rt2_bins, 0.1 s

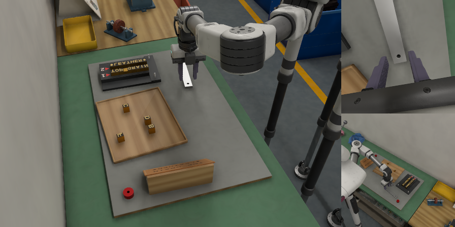R 532 -133 51, 0 -1 -100, -99 13 0, 38. Base. Camera 822 780 772, -17 -71 -68, -96 26 -3

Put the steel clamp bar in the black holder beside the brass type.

0 128 128 122 128 128 128 167 128 128 128
